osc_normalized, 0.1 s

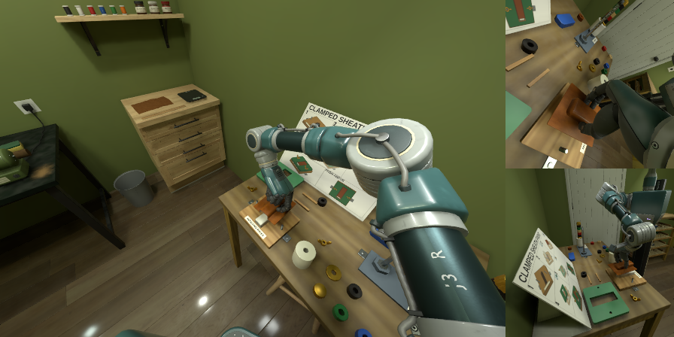R 482 76 870, -19 9 -98, -45 -89 1, 34, tips 15 17 124, 24 66 126, 6 66 124, -10 42 56, -22 42 51. Base. Camera 133 28 1352, 68 26 -68, 35 -94 0

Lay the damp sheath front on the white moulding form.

[-0.004, 0.014, -0.039, -0.003, 0.004, -0.020, 0.60, 0.000, 0.000, 0.000, 0.000, 0.000, 0.000, 0.000, 0.000, 0.000, 0.000, 0.000, 0.000, 0.000, 0.000, 0.000, 0.000, 0.000, 0.000]
